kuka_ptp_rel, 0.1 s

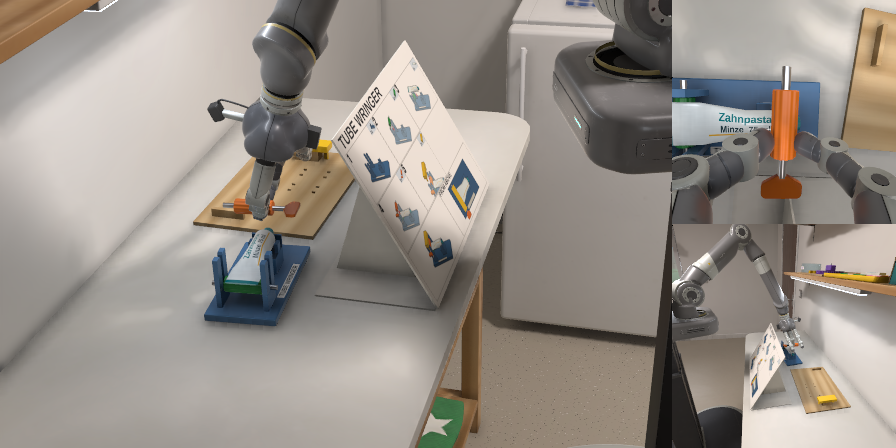R joints -12 42 -24 116 23 14 73, 587 -120 132, 21 -19 -96, -29 -95 13, 15, tips 0 -20 175, 30 125 157, 0 18 177, -30 126 156. Torso joints 880. Base. Camera 524 1407 911, -3 -88 -48, -100 6 -5

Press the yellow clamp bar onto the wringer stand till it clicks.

PTP_REL {A1 -3.14, A2 0.23, A3 -0.97, A4 -0.20, A5 0.08, A6 0.69, A7 1.39}
GRIP(0.4)
